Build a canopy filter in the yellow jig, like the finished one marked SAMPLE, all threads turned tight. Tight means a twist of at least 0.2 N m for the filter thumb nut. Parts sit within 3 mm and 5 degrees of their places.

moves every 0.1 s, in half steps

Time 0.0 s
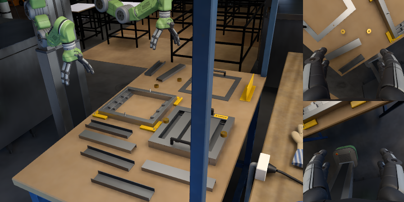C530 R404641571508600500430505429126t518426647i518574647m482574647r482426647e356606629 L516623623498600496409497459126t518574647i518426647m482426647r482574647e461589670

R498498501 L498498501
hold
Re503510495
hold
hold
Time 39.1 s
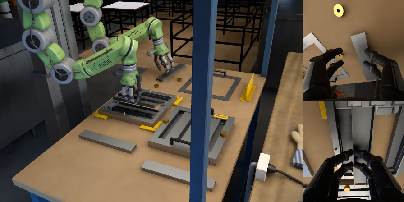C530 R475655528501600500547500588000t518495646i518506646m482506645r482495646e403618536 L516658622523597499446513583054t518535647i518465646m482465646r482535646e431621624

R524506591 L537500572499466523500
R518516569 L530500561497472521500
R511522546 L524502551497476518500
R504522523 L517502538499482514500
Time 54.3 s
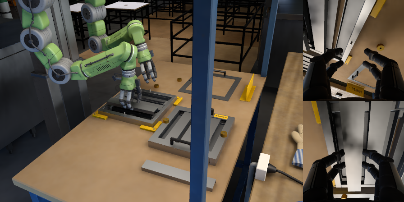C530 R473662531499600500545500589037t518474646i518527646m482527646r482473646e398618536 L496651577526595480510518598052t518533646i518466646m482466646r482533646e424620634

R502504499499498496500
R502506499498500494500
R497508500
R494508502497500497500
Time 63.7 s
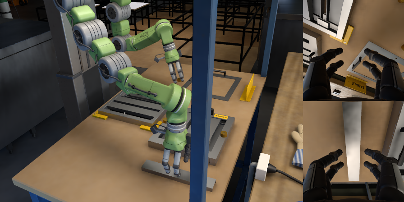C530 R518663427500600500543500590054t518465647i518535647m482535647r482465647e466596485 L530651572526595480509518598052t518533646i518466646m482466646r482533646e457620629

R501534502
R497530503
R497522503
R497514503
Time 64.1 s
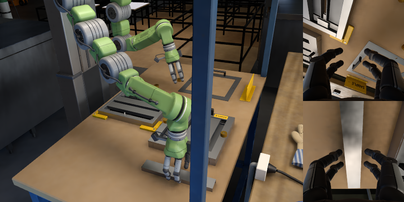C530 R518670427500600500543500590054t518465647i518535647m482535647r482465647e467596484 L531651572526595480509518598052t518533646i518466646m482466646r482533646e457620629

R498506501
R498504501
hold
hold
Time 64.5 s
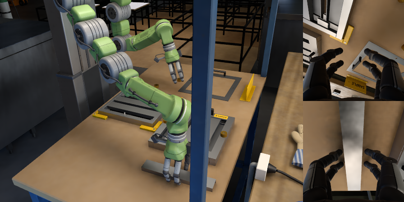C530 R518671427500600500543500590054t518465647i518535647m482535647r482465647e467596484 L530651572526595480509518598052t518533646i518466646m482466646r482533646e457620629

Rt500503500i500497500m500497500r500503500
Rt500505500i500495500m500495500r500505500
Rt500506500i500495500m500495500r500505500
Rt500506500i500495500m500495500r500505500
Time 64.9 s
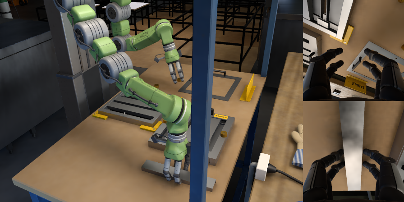C530 R518671427500600500543500590045t518470647i518531647m482531647r482469647e467596484 L530651572526595480509518598052t518533646i518466646m482466646r482533646e457620629

Rt500506500i500495500m500494500r500505500
Rt500500499i500495500m500494500r500505500
Ri500499500m500499500r500505500
Rt500508498i500491498m500491498r500509498
Rt500521494i500476492m500476492r500524492
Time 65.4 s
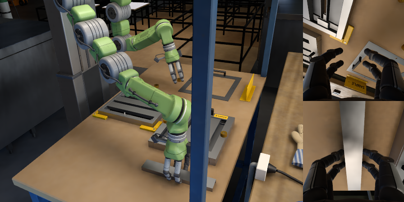C530 R518671427500600500543500590042t518471646i518529647m482529647r482472647e467596484 L530651572526595480509518598052t518533646i518466646m482466646r482533646e457620629

Rt500529489i500462483m500461482r500538483
Rt500529488i500458480m500458480r500540481
hold
hold
R500482503
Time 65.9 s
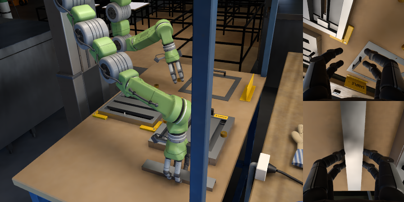C530 R518671427500600500543500590037t518475646i518528646m482528646r482474646e467596484 L531651572526595480509518598052t518533646i518466646m482466646r482533646e457620629

R498466504
R498446510
R493434522
R490430549
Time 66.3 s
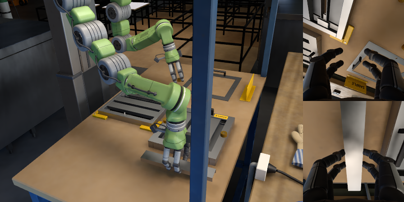C530 R517660429501600500543500590037t518475646i518528646m482528646r482474646e465598486 L531651572526595480509518598052t518533646i518466646m482466646r482533646e457620629

R482438577501500502500
R478456599
R475472608
R474484613
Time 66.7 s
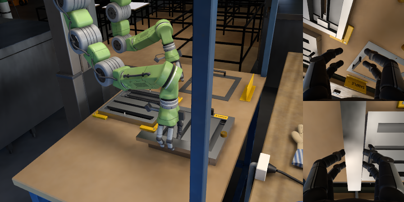C530 R512652449501600499543500590037t518475646i518528646m482528646r482474646e458606499 L530651572526595480509518598052t518533646i518466646m482466646r482533646e457620629

R474488613501502502500
R473492612
R473494612
R473496612
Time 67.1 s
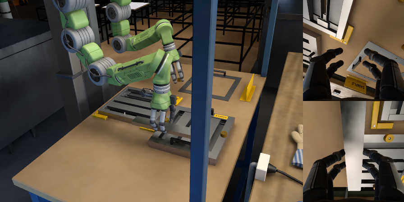C530 R508651469501600499544501590037t518475646i518528646m482528646r482474646e449611513 L531651572526595480509518598052t518533646i518466646m482466646r482533646e457620629

R473496612e450500558 Le502502499
R473496612e444488555 Le502504499
R473494612e443484550 Le502504499
R473496612e444488542 Le502504499
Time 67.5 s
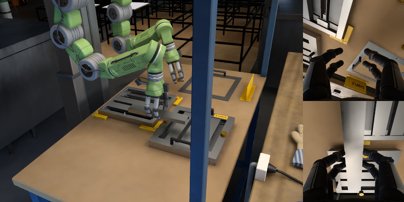C530 R503650491500600499544501590037t518475646i518528646m482528646r482474646e437611525 L531651572526595480509518598052t518533646i518466646m482466646r482533646e458620629

R473496612e445494535
R473496612e446490526 Le500502500
R473496612501502502500e449492518
R472496610e453492510
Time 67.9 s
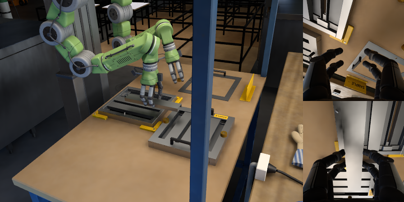C530 R497649517500600499545501589037t518475646i518528646m482528646r482474646e426609531 L531651572526595480509518598052t518533646i518466646m482466646r482533646e458621628

R473496612e459494502
R473498612e468498497
R473502612e475500490
R473504609e484500488
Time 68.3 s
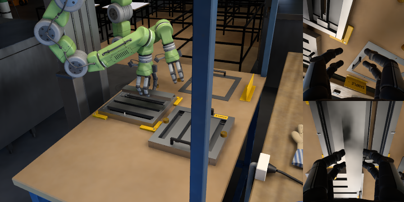C530 R492649536500600499545501589037t518475646i518528646m482528646r482474646e419608530 L530651572526595480509518598052t518533646i518466646m482466646r482533646e458620628

R473510606e494506487
R477524592e501516489
R483538571e502522493 Le498496501
R489544545
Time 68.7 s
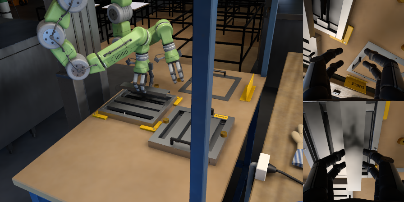C530 R487654556500600499545501589037t518475646i518528646m482528646r482474646e419611528 L531651572526595480509518598052t518533646i518466646m482466646r482533646e458621628

R494542524
R495534510
R497520503
R498512501
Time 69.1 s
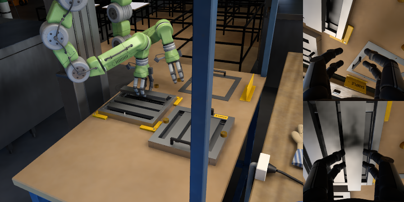C530 R487661558500600500545500589037t518475646i518528646m482528646r482474646e418614527 L531651573526595480509518598052t518533646i518466646m482466646r482533646e458620629

R500506500
R498502501
Rt500529488i500459481r500538482
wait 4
R500500497
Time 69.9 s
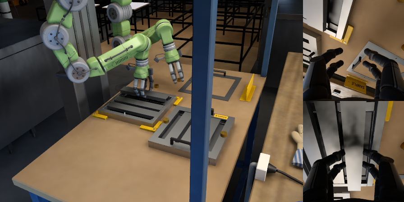C530 R487661558500600500545500589037t519475646i518528646m482528646r482474646e418614527 L530651573526595480509518598052t518533646i518466646m482466646r482533646e458620629

hold
hold
hold
R499502498499500496500
R497508497499500493500
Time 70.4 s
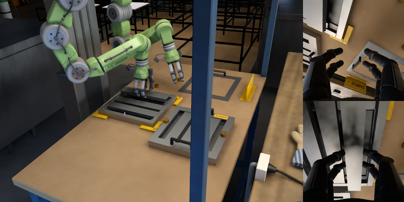C530 R487662557501600500545500589037t519475646i518528646m482528646r482474646e417614527 L531651573526595480509518598052t518533646i518466646m482466646r482533646e458620629

R497510497498500494500
R497510500498500494500
R496510501
R494508502
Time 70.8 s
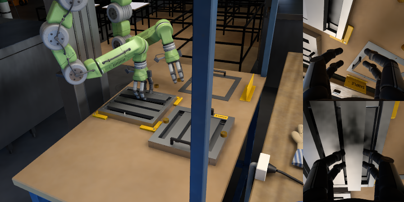C530 R486665557504600498545500589037t519475646i518528646m482528646r482474646e415615526 L530651572526595480509518598052t518533646i518466646m482466646r482533646e458620629

R494508502
R497508503501500502500
R500510500503500503500
R502512499502500506500
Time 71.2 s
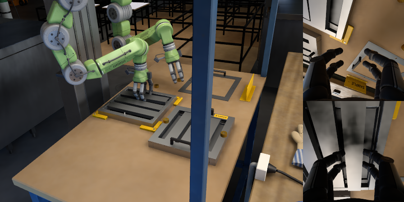C530 R486666558503600499545499589037t519475646i518528646m482528646r482474646e415615526 L530651573526595480509518598052t518533646i518466646m482466646r482533646e458620629

R500510497502500506500
R499508498t500523491i500468487m500468487r500530488
R499506498t500508498i500488498m500488498r500511498
Rt500499500i500500501m500500501r500499500
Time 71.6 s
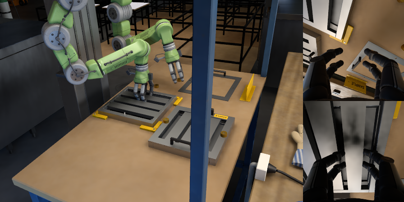C530 R487668558501600500545500589039t519474646i518529647m482529647r482474646e416616527 L530651573526595480509518598052t518533646i518466646m482466646r482533646e458620629

Rt500499500i500501500m500501500r500498500
Rt500498500i500501499m500501499r500497500
Rt500498500i500501499m500501499r500496500
Rt500496500i500502500m500502500r500494501
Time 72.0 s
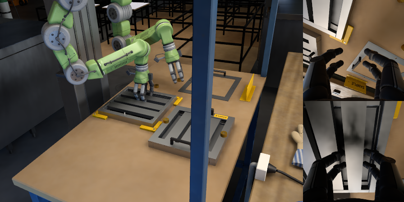C530 R487668558501600500545500589044t519472646i518532647m482532647r482474646e416616527 L530651573526595480509518598052t518533646i518466646m482466646r482533646e458620629

Rt500497500i500502500m500501500r500493501
Ri500501500r500493501
Ri500499500r500492501
Rt500497500r500491501
hold
Rr500490502
hold
Rr500489502
R496502495 L500498500t500498500i500502500m500503500r500498500
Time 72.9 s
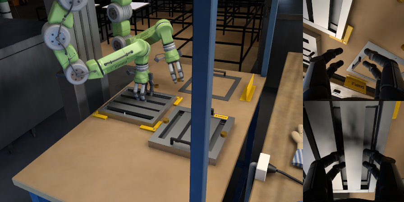C530 R487667558501600500545499589046t519470646i518532647m482532647r482472646e416616527 L531651573526595480509518598052t518533646i518466646m482466646r482533646e458620629

R496490495t500498501r500488502 L508496506501502502500t500493500i500508500m500508500r500492500
R498474494t500500501i500497500m500496500r500495501 L518494514503504500500t500489500i500512500m500512500r500489500
R505454496t500507501i500491500m500491500r500499500 L532496528506506500500t500490500i500511500m500511500r500490500
R518442500503500495500t500505499i500492498m500492498r500510498 L546500540509508498500t500494499i500509498m500510498r500491498
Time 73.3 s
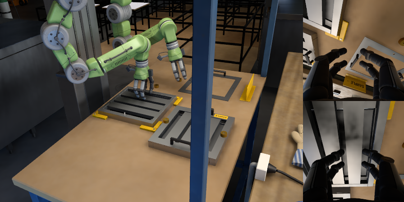C530 R487661557501600501545499589039t519473647i518527647m482527647r482468647e417615527 L535650577525595482512516598030t518522646i518477646m482477646r482523646e459620626

R549456507508500485500t500516495i500477492m500477492r500528491 L562504552509510492500t500500501i500501500m500501500r500499500
R579480513510502475500t500502500i500498500m500498500r500502500 L572504564512512487500t500498500i500504499m500505499r500496499
R591496516512502468500t500502502i500500502m500500502r500500502 L578506570513512481500t500489497i500516495m500516495r500484495
R590500514512502463500t500500501i500500502m500500502r500500502 L582506572514512477500t500498500i500502500m500502500r500498500
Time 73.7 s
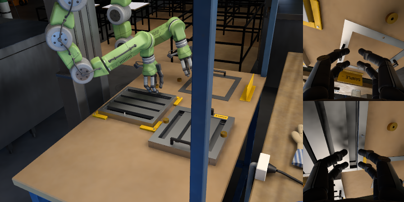C530 R501657560516599507545487589025t519478646i518519645m482519645r482478646e422616529 L549651588531594486521508598020t518519645i518483645m482484645r482517645e462621622

R590500514512502460500t500513496i500482494m500482494r500520494 L582506572516512475500t500492498i500510497m500510497r500490497
R593500514514502461500t500503499i500498499m500497499r500503499 L579504572517512480500t500506502i500491503m500491503r500509503
R601498515510502472500t500497502i500506502m500506502r500495502 L579504572516512488500i500493503
R609500518504502486500 L581504570517512498500t500506502m500491503
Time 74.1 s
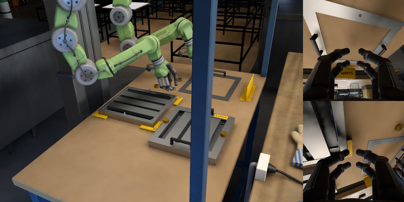C530 R524657563540591514540469586019t519482646i518517645m482516645r482483646e426619531 L568653605541591493531494595023t518520646i518481646m482482646r482519646e468622619

R616500520495500504500 L584506568516512512500
R615500519492500521500 L581506565514512525500
R607498518490502531500 L572504557511512533500r500501501
R591498516488502535500i500501500 L561502551508510536500
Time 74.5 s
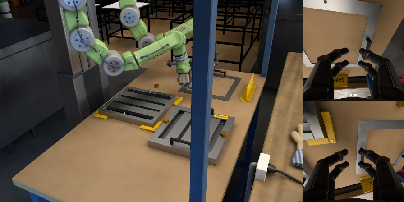C530 R547658567525597508545481587025t519479647i518520647m482520647r482480647e454613539 L583655618523597498541493591026t518521647i518480647m482480647r482521646e492618618

R573496513488500535500 L547502541505508533500
R559494509491500532500 L539500535505508527500
R545496506494500524500 L528502526506506522500
R534500505496500517500 L522504518503504516500
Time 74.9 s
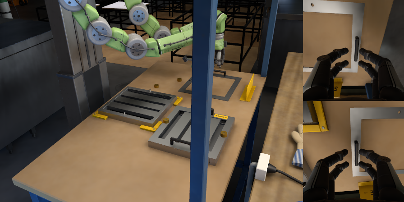C530 R559658569504600502547496588026t519479647i518521647m482521647r482480647e480598546 L591656625504600500546498589026t518521647i518480647m482479647r482521647e511610621

R522504504496500511500 L512506511501504510500
R514502501497500505500 L507506508501502504500
R506502500 L501506504501500502500
R500502500500500500500
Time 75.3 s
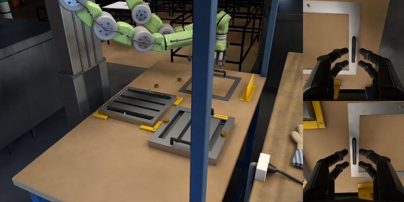C530 R562659569500600500547500588026t519479647i518521647m482521647r482480647e487591548 L593658627500600500547500588026t518521647i518480647m482479647r482521647e516608621

L497500500
hold
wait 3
L496496498
hold
